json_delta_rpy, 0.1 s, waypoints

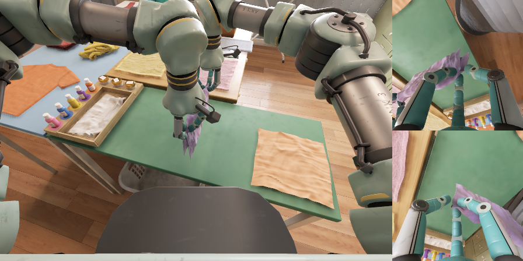R 600 -42 175, 0 0 -100, -96 30 0, 12, tips 0 -24 147, 8 3 146, -9 3 146. L 388 24 200, 0 0 -100, -96 30 0, 11, tips 0 24 146, 9 -5 147, -7 -1 145. Base. Head 0 52. Camera 102 -2 554, 62 0 -79, 0 -100 0

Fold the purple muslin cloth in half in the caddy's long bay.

{"right": {"position": {"x": 0.2, "y": -0.2, "z": 0.1}, "rotation": {"roll": 0.2, "pitch": -0.2, "yaw": -0.1}, "grip": 0.00, "thumb": {"thumb_x": 0.0, "thumb_y": -0.2, "thumb_z": -0.2}, "index": {"index_x": -3.9, "index_y": -0.9, "index_z": -2.2}, "middle": {"middle_x": 5.4, "middle_y": -1.3, "middle_z": -2.2}}, "left": {"position": {"x": 0.0, "y": 0.0, "z": 0.1}, "rotation": {"roll": 0.6, "pitch": 0.0, "yaw": 0.0}, "grip": 0.00, "thumb": {"thumb_x": 0.0, "thumb_y": 0.7, "thumb_z": 0.6}, "index": {"index_x": -5.2, "index_y": 3.1, "index_z": -2.6}, "middle": {"middle_x": 3.5, "middle_y": -1.4, "middle_z": -1.1}}, "base": {"forward": 19.8, "left": 68.3, "turn_left": -0.1}, "head": {"pan": -0.2, "tilt": 0.0}}
